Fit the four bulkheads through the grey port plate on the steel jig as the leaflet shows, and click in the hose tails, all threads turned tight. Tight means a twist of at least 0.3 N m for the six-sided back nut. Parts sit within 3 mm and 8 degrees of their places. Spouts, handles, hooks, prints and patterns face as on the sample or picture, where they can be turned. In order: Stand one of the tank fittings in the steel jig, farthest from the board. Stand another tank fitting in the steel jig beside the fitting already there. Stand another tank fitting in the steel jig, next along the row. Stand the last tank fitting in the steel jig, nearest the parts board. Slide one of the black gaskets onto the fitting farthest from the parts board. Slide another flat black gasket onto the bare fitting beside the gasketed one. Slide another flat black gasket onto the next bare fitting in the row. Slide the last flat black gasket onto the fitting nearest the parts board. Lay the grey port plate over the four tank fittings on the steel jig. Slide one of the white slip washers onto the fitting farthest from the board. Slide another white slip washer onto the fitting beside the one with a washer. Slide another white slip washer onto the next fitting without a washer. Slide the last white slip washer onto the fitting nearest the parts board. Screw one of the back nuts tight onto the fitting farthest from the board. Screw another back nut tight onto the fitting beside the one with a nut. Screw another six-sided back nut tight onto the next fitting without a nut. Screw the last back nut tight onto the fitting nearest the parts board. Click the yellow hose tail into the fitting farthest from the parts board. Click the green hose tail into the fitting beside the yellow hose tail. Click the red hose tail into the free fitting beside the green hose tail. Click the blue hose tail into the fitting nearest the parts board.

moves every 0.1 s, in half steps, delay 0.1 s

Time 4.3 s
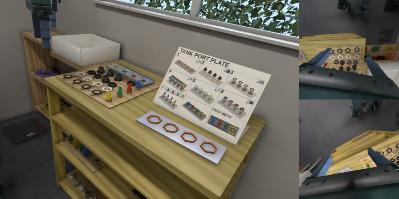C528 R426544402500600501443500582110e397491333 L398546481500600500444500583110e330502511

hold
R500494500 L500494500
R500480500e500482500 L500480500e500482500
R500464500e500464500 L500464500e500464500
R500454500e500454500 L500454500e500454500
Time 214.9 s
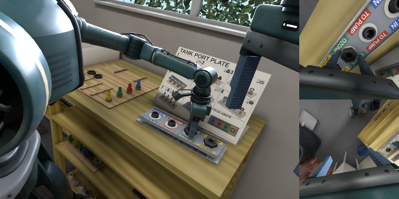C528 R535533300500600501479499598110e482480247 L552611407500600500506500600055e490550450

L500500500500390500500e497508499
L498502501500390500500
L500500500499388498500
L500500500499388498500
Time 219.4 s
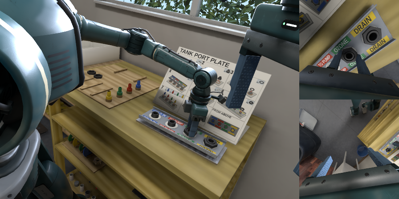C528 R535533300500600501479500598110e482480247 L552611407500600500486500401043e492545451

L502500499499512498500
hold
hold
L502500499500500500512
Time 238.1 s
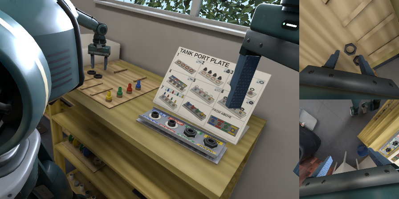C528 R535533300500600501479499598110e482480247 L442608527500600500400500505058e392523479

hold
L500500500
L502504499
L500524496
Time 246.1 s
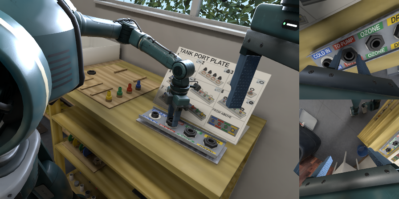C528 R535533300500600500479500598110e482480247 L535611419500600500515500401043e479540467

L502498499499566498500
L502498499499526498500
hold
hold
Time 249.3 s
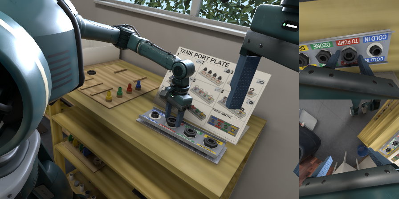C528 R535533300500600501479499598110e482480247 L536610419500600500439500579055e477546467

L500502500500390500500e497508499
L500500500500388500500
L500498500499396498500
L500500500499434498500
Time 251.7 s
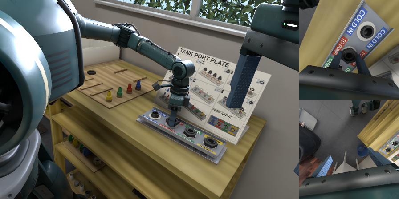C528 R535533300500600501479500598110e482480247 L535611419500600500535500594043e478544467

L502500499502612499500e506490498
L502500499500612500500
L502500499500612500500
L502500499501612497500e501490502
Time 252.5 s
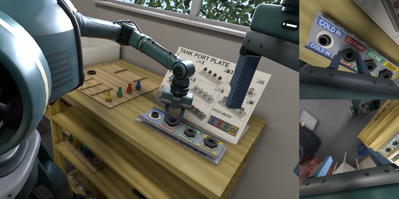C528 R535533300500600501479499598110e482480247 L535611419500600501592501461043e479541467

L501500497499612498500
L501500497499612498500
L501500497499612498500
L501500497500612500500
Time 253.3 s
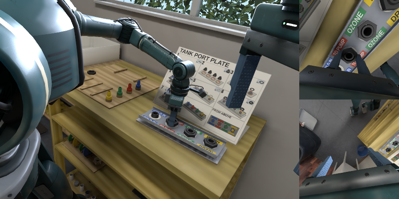C528 R535533300500600501479500598110e482480247 L536611419500600501469501405043e480539467

hold
L501500497498500501512
hold
hold
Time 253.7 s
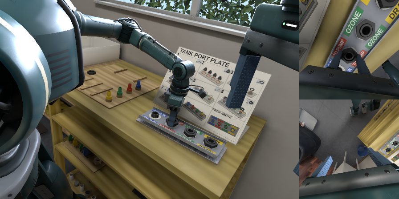C528 R535533300500600501479500598110e482480247 L536611419500600501467501406048e480539466

L499500503
L499500503499474498500
L500500500499432498500
L500500500500402500500e500502500
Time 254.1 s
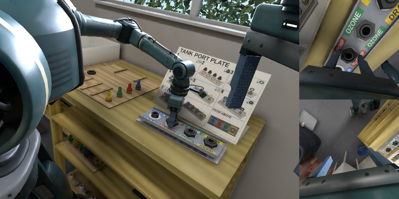C528 R535533300500600501479499598110e482480247 L536611419500600500473500404055e479539467

L500502500500390500500
L500500500500388500500
L498500501498388501500e498504501
L500500500498388501500
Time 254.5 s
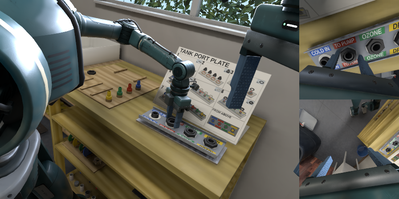C528 R535533300500600501479499598110e482480247 L536611419500600500546500411055e479541467

L500500500500388500500
L500500500500390500500
L500500500500390500500e498502501
L500500500500388500500
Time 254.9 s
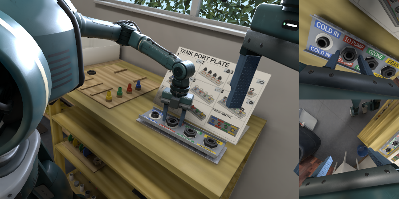C528 R535533300500600501479500598110e482480247 L536611419500600500596500471055e479542467

L500500500500388500500
L500502500499388498500
L500500500499388498500e498504501
L498500501498388501500
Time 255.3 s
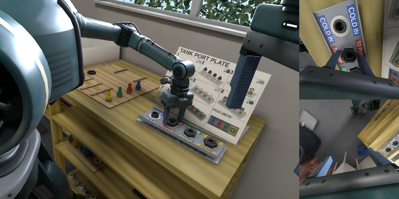C528 R535533300500600501479499598110e482480247 L536611419501600500587499549055e478544467

L500500500498390501500
L500502500500390500500
L502500499500388500500e498504501
L500500500500388500500
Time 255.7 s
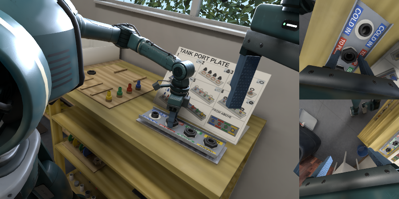C528 R535533300500600501479499598110e482480247 L536611419500600500525500597055e478545467

L500498500500388500500
L498500501497388499500
L500500500497388499500e496504502
L500500500500390500500
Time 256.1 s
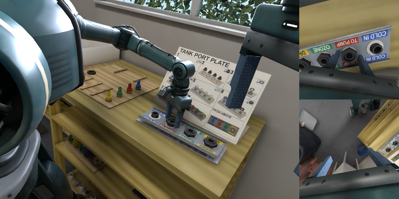C528 R535533300500600501479499598110e482480247 L536611419500600500447500585055e477547467

L502500499500390500500
L500502500500388500500
L498500501500388500500e496506502
L498500501500412500500
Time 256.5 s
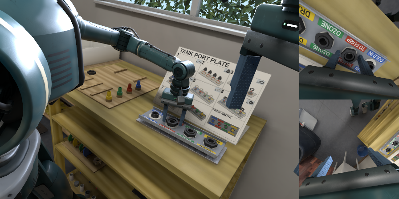C528 R535533300500600501479499598110e482480247 L536611419500600500402500521055e477549466

L500500500499456498500
hold
L500500500500500500500
L500498500500500500481
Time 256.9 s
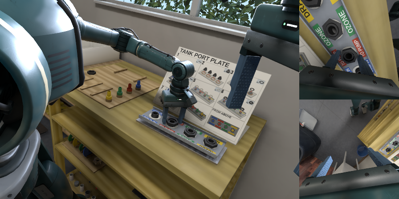C528 R535533300500600501479499598110e482480247 L535611419501600500402501481055e477549467

hold
hold
L500500500
L500500500500524500500
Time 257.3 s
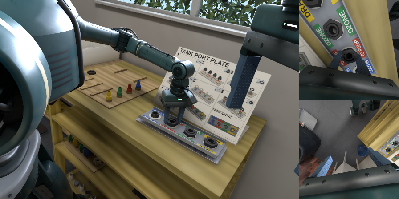C528 R535533300500600501479499598110e482480247 L536611419501600500402501481043e477549467

L500500500500568500492
L500500500500600500500
L500500500500610500500e504488500
L500500500502610499500
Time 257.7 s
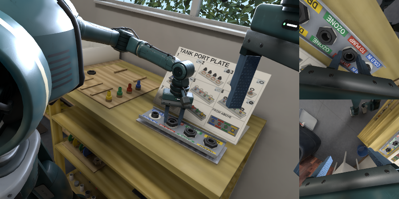C528 R535533300500600501479500598110e482480247 L536611419500600500402500522043e477549467

L500500500502612499500
L500500500500612500500
L500500500500612500500e503488501
L500500500502612499500
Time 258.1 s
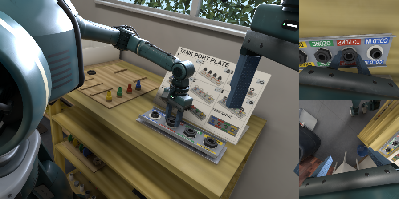C528 R535533300500600501479500598110e482480247 L535611419500600500448500585043e477547467

L502500499502612499500
L502500499500612500500
L502500499500612500500e506490498
L502500499502612499500
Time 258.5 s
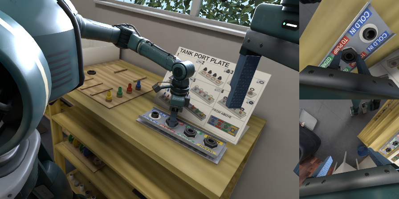C528 R535533300500600501479500598110e482480247 L535611419500600500526500597043e478545467

L502500499502612499500
L502500499500612500500
L502500499500610500500e501490502
L501500497499612498500
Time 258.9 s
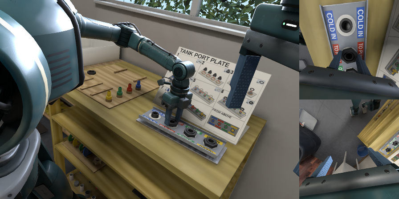C528 R535533300500600501479500598110e482480247 L536612419500600500588500548043e478544467

L501500497499612498500
L501500497500612500500
L501500497500612500500e504490498
L501500497499612498500
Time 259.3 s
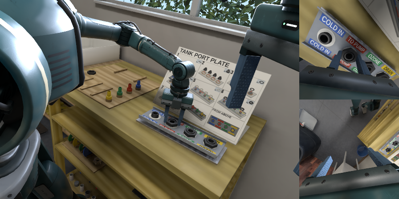C528 R535533300500600501479500598110e482480247 L536612419500600500596500471043e479542467

L499500498499612498500
L499500498500612500500
L501500497500612500500e504492498
L501500497500612500500
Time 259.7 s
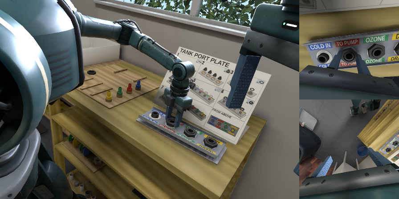C528 R535533300500600500479500598110e482480247 L536612419500600500545500411043e479541467

L499500498499612498500
L499500498499588498500
L499500498500544500500
L501500497500512500500
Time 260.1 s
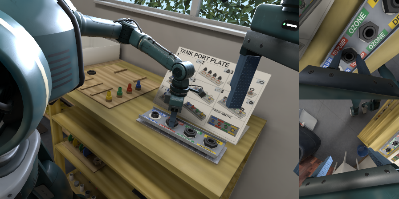C528 R535533300500600501479499598110e482480247 L536612419500600500472500404043e479540467

hold
hold
L500500500500500500512
hold
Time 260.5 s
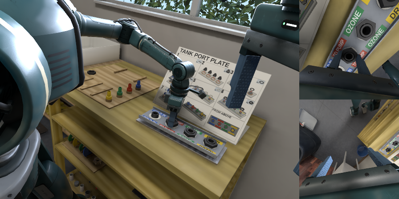C528 R535533300500600501479500598110e482480247 L536612419500600501467501406043e479540467

hold
L500500500
L500500500499474498500
L500500500499432498500e500500500
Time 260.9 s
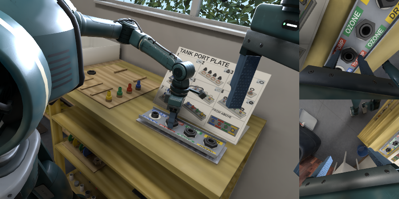C528 R535533300500600501479500598110e482480247 L536612419500600501468501405055e480540467

L500500500498402501500
L500500500498390501500
L500502500500388500500e498504501
L500500500500388500500
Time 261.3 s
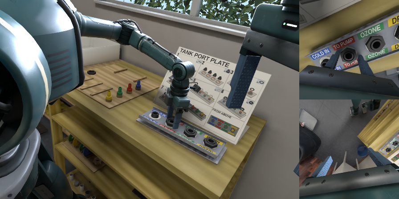C528 R535533300500600501479500598110e482480247 L536612419500600500537500407055e479541467

L500498500500388500500
L500500500500388500500e498504501
L499502503500390500500
L500500500499390498500
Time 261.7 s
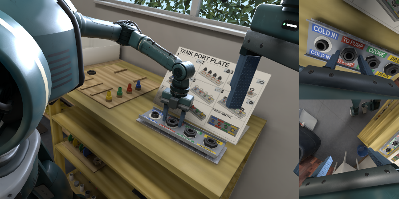C528 R535533300500600501479499598110e482480247 L536612419500600501592500462055e479542467

L500500500499388498500e498504501
L500500500497388499500
L500500500498388501500
L500500500498388501500
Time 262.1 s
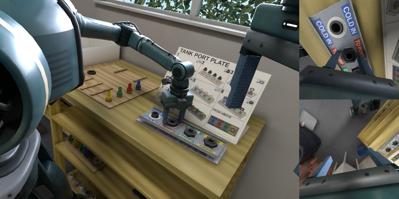C528 R535533300500600501479499598110e482480247 L536612419501600500592499540055e478543467

L500500500500388500500e498504501
L498500501500388500500
L500500500500390500500
L500500500498390501500
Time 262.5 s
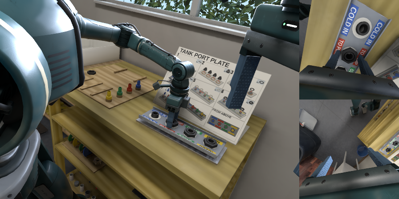C528 R535533300500600501479499598110e482480247 L535612419500600500534499594055e478544467

L502500499498388501500e498502501
L500500500500388500500
L500500500500388500500
L497502499500388500500
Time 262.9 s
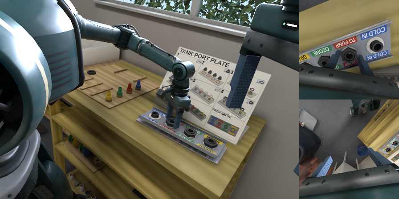C528 R535533300500600501479499598110e482480247 L536612419500600500456500590055e478546467

L500500500499388498500
L500500500499390498500e496504502
L501500502500390500500
L500500500500388500500
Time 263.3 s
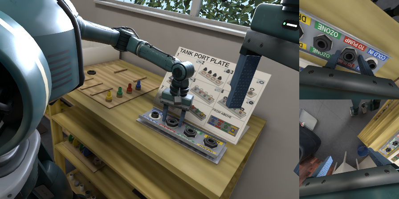C528 R535533300500600501479500598110e482480247 L536612419501600500405500531055e477548467

L499500498500412500500
L500500500500454500500
hold
hold
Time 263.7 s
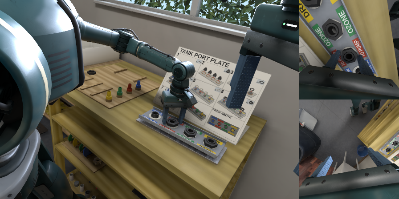C528 R535533300500600501479500598110e482480247 L536612419500600501402500481055e477550466

L500500500500502500481
hold
hold
hold
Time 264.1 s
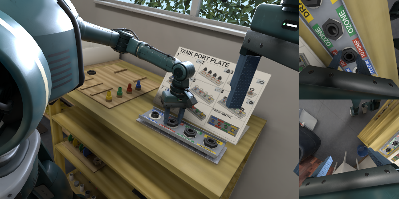C528 R535533300500600501479499598110e482480247 L536612419500600501402500481044e477550466

hold
L500500500500500500492
L500500500500524500500
L500500500500566500500e503490501
L500500500500598500500
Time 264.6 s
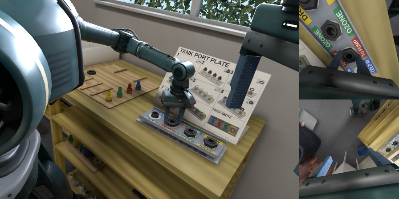C528 R535533300500600501479499598110e482480247 L536612419500600501400500494043e477550466

L500500500500610500500
L500500500500612500500
L500500500500612500500e504488500
L500500500500612500500
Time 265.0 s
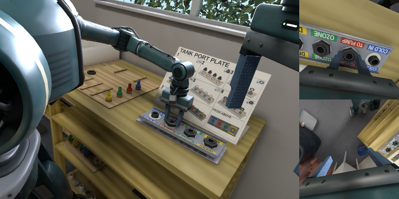C528 R535533300500600501479500598110e482480247 L536612419500600500425500566043e477548467

L500500500500612500500
L500500500502612499500
L500500500502612499500e503488501
L500500500502612499500
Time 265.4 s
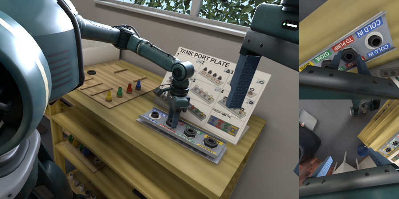C528 R535533300500600501479499598110e482480247 L535612419501600500496500600043e477546467

L502500499503612501500
L502500499502612499500
L502500499500612500500e503486501
L500500500500612500500
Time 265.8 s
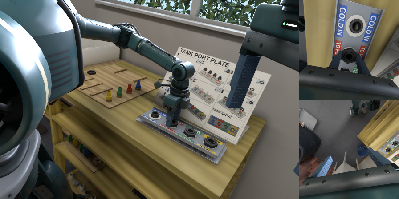C528 R535533300500600501479500598110e482480247 L535612419500600500569500572043e478545467

L502500499502610499500
L501500497502610499500
L501500497502612499500
L502500499500614500500e504490498
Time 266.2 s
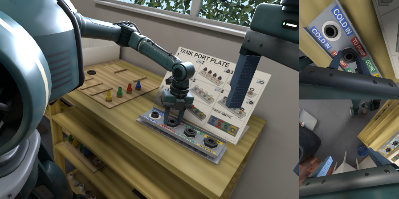C528 R535533300500600501479500598110e482480247 L535612419500600501600500501043e479543467

L502500499500612500500
L501500497499612498500
L499500498499612498500
L501500497499612498500e499492503
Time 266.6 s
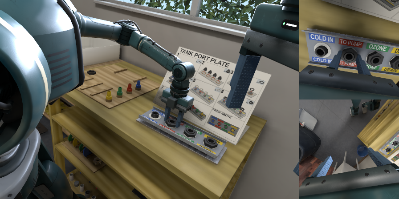C528 R535533300500600501479500598110e482480247 L536612419500600500570500428043e479541467

L501500497500612500500
L501500497500612500500
L501500497500612500500
L499500498499588498500
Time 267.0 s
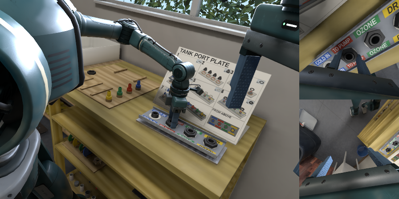C528 R535533300500600501479499598110e482480247 L536612419500600501496501400043e480540466

L499500498499544498500e499490503
hold
hold
hold
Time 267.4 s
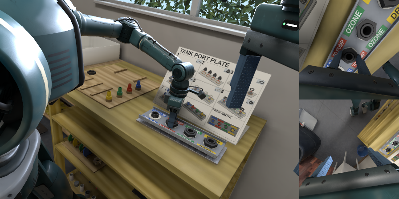C528 R535533300500600501479500598110e482480247 L535612419500600501467501405043e480539467

L501500497498500501512
hold
hold
hold
L499500503500476500500
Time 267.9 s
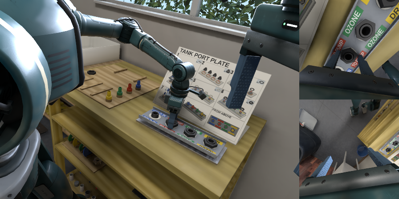C528 R535533300500600501479499598110e482480247 L536612419500600500467500406055e480539466

L499500503500434500500
L500500500500402500500
L500500500500390500500
L500500500500388500500
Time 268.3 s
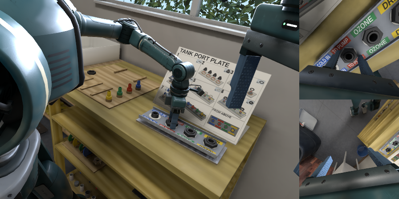C528 R535533300500600501479500598110e482480247 L536612419500600500507500400055e479540467

L501500502499388498500e500502500
L500500500499388498500
L500500500500388500500
L500502500498388501500
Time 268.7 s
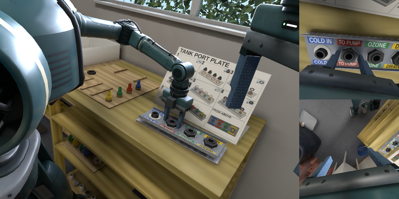C528 R535533300500600501479499598110e482480247 L536612419501600500577500436055e479541467

L500502500498390501500e498504501
L498500501500390500500
L500498500500388500500
L500500500500388500500
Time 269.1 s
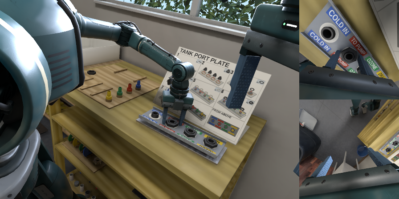C528 R535533300500600501479499598110e482480247 L536613419500600500599500511055e479543467

L501500502500388500500e498504501
L500500500500388500500
L500500500499388498500
L499502498497390499500e496504502
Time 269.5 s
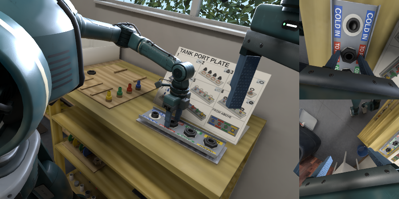C528 R535533300500600501479500598110e482480247 L536612419500600501561499580055e478544467

L500500500498390501500
L500500500500388500500
L500502500500388500500
L500500500500388500500
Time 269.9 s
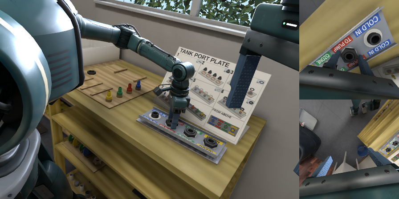C528 R535533300500600501479500598110e482480247 L536612419500600500485500599055e478546467

L500498500500388500500e496506502
L500500500499390498500
L500500500499390498500
L498500501498388501500e497510499
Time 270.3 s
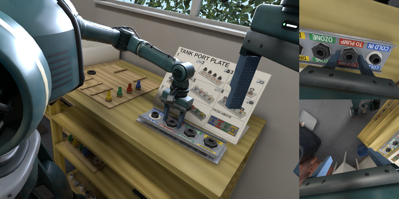C528 R535533300500600501479499598110e482480247 L536612419500600501418500558055e477548466

L498500501498388501500
L500500500500412500500
L500502500500456500500
hold
